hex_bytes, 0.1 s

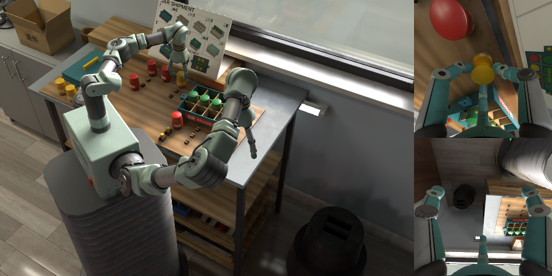R 81 1065 1027, 0 100 0, -53 0 85, 142, tips 0 -82 147, 71 41 147, -71 41 147. L -154 1375 1772, 0 100 0, 47 0 88, 41, tips 0 28 146, 25 -15 146, -24 -14 146. Base. Camera 2340, -2 72 70, 100 2 0

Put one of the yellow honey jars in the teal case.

8008008008008008000008008008008008008008008008008017FA7F9800800800D738007D27E67C48267D483B8217D8800800800
